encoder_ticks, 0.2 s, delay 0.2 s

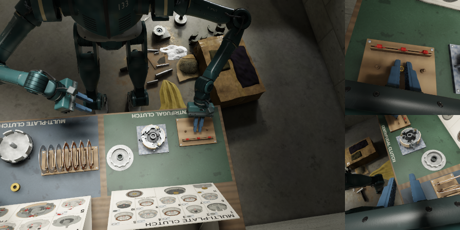R joints 52 45 -40 118 -89 81 -22, 419 -94 1025, 10 66 -75, 99 -14 1, 29. L joints 61 77 -86 113 -139 39 53, 493 349 855, 64 -8 -76, -11 -99 1, 11. Torso joints 389. Base. Camera 870 35 2036, -35 17 -92, 13 98 13
2641,2565,1597,3390,1036,2968,1797,29,2741,2922,1065,3333,464,2491,2651,11,389,0,0,2048

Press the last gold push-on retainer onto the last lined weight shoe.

2641,2565,1597,3389,1036,2968,1797,29,2778,2929,1091,3372,529,2545,2607,0,389,0,0,2048
